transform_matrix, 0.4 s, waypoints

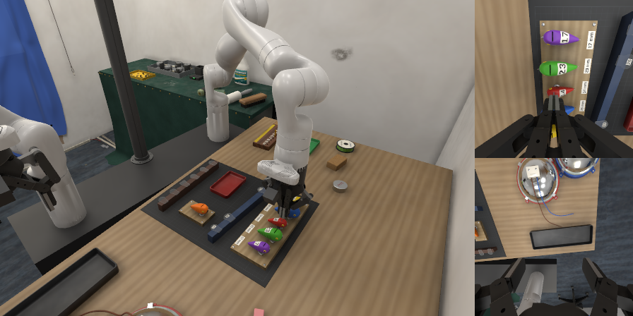R 419 -443 272, 0 0 -100, 0 -100 0, 85. L 613 9 83, 0 -2 -100, -99 -11 0, 0. Camera 859 -437 576, -55 61 -56, 75 66 -1
right matrix: 1.000 0.000 0.000 0.419 0.000 -1.000 -0.001 -0.443 0.000 0.001 -1.000 0.272; gripper: 0.085
left matrix: 0.112 -0.994 0.002 0.613 -0.993 -0.112 -0.024 0.009 0.024 0.001 -1.000 0.083; gripper: 0.000

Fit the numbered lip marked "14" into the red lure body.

right matrix: 1.000 0.000 0.000 0.419 0.000 -1.000 0.000 -0.444 0.000 0.000 -1.000 0.272
left matrix: 0.112 -0.994 0.001 0.613 -0.994 -0.112 0.000 0.008 0.000 -0.001 -1.000 0.070
